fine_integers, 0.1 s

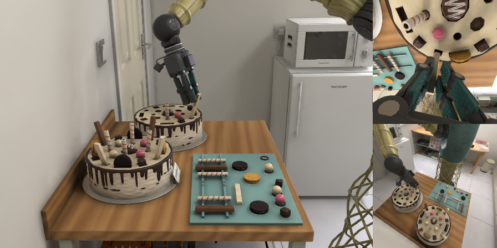R 659 -340 158, -25 25 -94, -72 -70 1, 15. Base. Camera 1002 798 512, -26 -90 -35, -96 28 -2
65898,-33969,15759,-27338,11556,5065,1523,0,0,0

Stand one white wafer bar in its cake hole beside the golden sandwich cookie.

66106,-33948,15015,-27467,11506,5259,1169,-5,1,-2
